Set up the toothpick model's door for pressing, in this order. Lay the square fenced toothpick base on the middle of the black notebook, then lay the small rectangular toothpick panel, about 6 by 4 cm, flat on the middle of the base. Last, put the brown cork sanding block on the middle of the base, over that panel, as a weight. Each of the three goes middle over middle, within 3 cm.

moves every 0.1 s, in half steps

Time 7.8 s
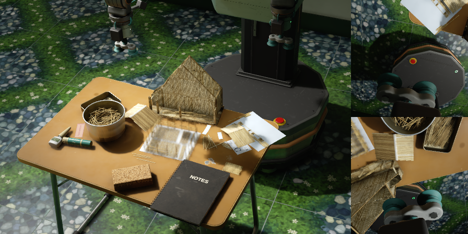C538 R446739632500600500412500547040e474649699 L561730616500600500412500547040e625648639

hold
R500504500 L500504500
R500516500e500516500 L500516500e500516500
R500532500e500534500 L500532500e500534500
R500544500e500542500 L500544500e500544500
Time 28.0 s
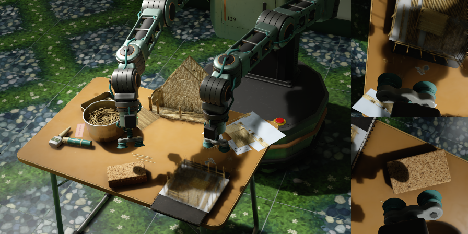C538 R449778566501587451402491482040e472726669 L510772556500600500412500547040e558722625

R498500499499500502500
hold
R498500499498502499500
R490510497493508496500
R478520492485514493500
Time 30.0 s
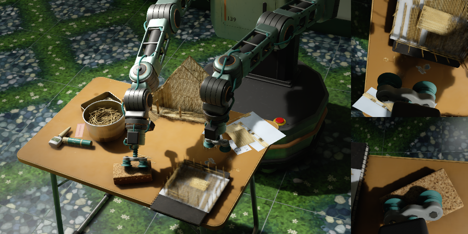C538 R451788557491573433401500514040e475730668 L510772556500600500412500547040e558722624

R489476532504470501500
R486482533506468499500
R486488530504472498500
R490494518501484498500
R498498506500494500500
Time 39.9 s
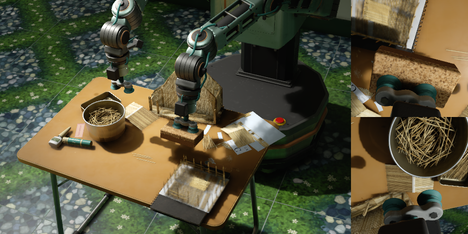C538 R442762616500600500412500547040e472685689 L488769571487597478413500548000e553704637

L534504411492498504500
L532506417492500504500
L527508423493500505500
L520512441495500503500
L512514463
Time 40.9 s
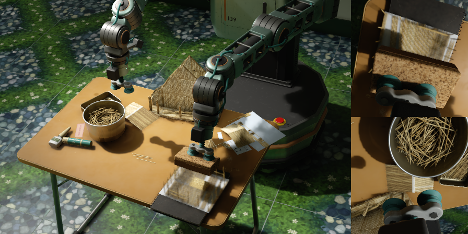C538 R442762616500600500412500547040e472685689 L498772545484595472412500548000e555726626

L501530498
L501546498
L500552497
L500548497
L500536497497500500500
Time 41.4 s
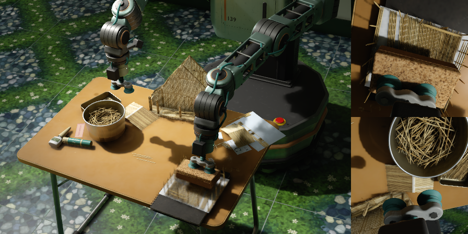C538 R442762616500600500412500547040e472685689 L498785545484595472412500548000e555729625

L501524498
L500516500
L500508497
hold
hold
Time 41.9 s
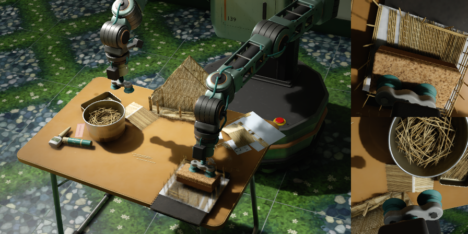C538 R442762616500600500412500547040e472685689 L499787545484594471412500548000e555730625

L498504499502500501530
hold
hold
hold
L500502500
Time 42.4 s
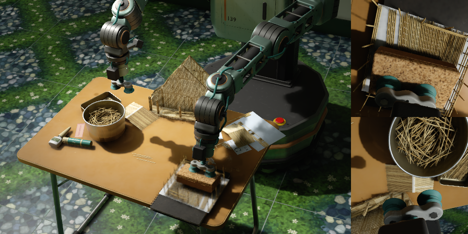C538 R442762616500600500412500547040e472685689 L498788545484595472412499548040e555732625

L500498500
L500494500
L500484500
L502468501
L505448507504500498500
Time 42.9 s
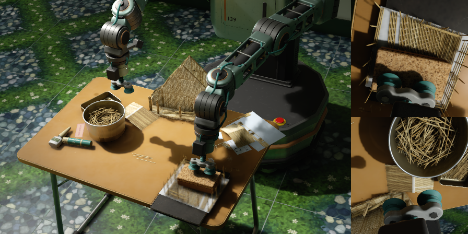C538 R442762616500600500412500547040e472685689 L499782545484595472412499548040e555728625

L510432516509500495500
L520428529519498490500
L530432543525498485500
L536442548527500486500
L536454550526500487500
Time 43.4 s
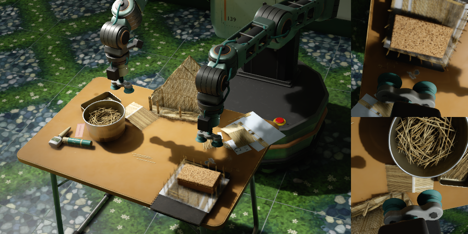C538 R442762616500600500412500547040e472685689 L506764555495599491412500547040e557719627

L530464543522498489500
L520476529515498491500
L511490515
L503498505504500498500
hold
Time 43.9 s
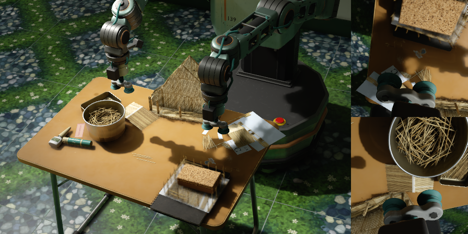C538 R442762616500600500412500547040e472685689 L510760560500600500411500546040e558712628

hold
hold
hold
hold
hold
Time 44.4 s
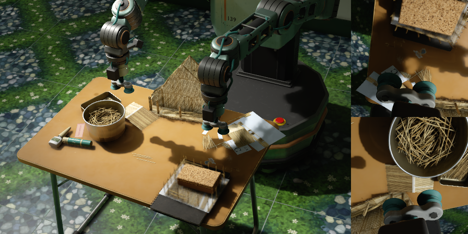C538 R442762616500600500412500547040e472685689 L510760560500600500411500546040e558712628

hold
hold
hold
hold
hold
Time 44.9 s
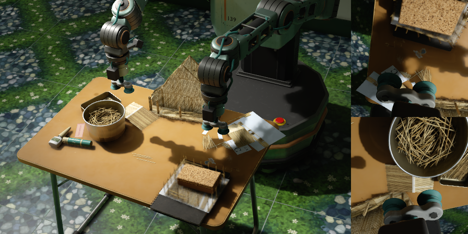C538 R442762616500600500412500547040e472685689 L510760560500600500411500546040e558713628

done
